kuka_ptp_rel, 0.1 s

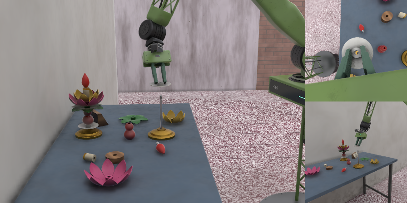R joints 13 38 118 54 47 -146, 744 -7 985, 3 59 -80, 100 -5 0, 25. Torso joints 678. Base. Camera 1171 1495 1333, -24 -93 -26, -97 26 -2

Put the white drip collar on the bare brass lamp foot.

PTP_REL {A1 -0.02, A2 0.43, A3 0.23, A4 0.54, A5 -0.40, A6 -0.75}
GRIP(21.2)
